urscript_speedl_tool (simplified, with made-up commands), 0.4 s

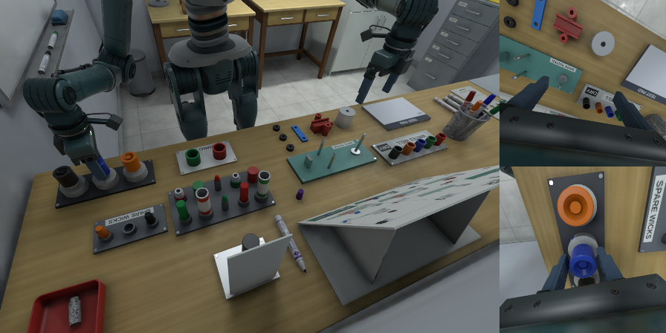R -363 466 388, -1 100 1, 47 1 -88, 48. L 375 353 601, 0 100 0, 84 0 54, 110. Base. Camera 531, 3 75 66, 100 -4 0

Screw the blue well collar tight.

right: speedl(in_tool([-0.002, 0.000, 0.002, 0.01, 0.00, -2.09]), a=5)
right: rq_move(143)
left: speedl(in_tool([0.000, 0.000, 0.000, 0.00, 0.00, 0.00]), a=5)
left: rq_move(0)
set_base([0.000, 0.000, 0.000])
